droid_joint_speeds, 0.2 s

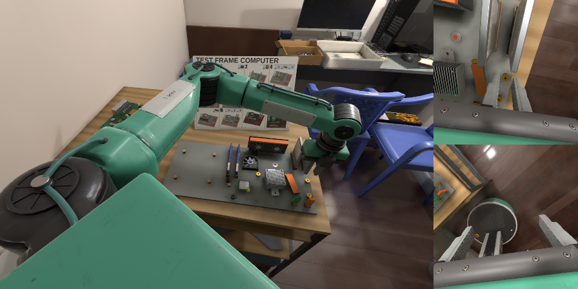R joints 113 56 -92 124 -69 97 -111, 442 -237 283, 0 0 -100, 0 -100 0, 110. L joints 85 22 -94 93 85 -85 103, 588 42 65, 0 1 -100, 53 -85 -1, 21. Torso joints 607. Base. Head 40 47. Camera 116 50 577, 52 44 -73, 64 -77 0

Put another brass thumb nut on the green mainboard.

[0.00, 0.00, 0.00, 0.00, 0.00, 0.00, 0.00, 0.00, -0.11, -0.03, -0.05, 0.03, -0.12, 0.09, 0.08, 0.81, 0.000, 0.000, 0.000, 0.00, 0.00, 0.00]
